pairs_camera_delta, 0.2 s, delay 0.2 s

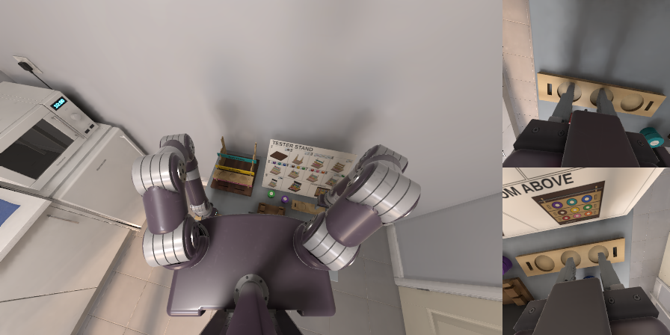R 374 215 893, 1 49 87, 97 19 -12, 44. L -216 266 896, 0 51 86, 97 19 -11, 44. Base. Head 0 60. Camera 926, 0 -50 -87

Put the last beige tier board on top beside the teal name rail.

R: position x=+0 y=+0 z=+0 | L: position x=-1 y=+0 z=-1 rotation rx=+0.4 ry=+0.0 rz=+0.0 grip=-26 | base forward=+0 left=+0 turn_left=+0.0
